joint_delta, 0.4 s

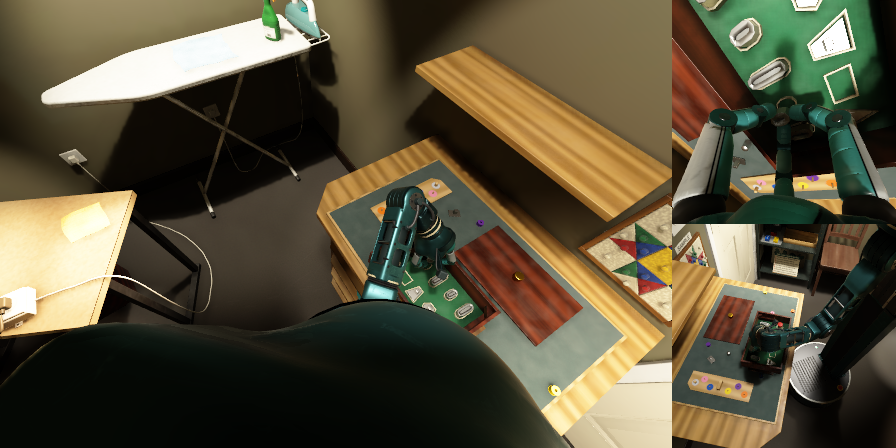R joints -7 18 95 -54 -109 -99, 482 -67 63, 7 -18 -98, 7 98 -18, 18, tips 0 -19 151, 13 8 151, -14 8 151. Torso joints 686. Base. Camera 92 30 765, 47 22 -86, 43 -90 0

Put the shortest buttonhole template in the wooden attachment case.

R502499471510514520485t500504498i497496498m504495498 B500500500
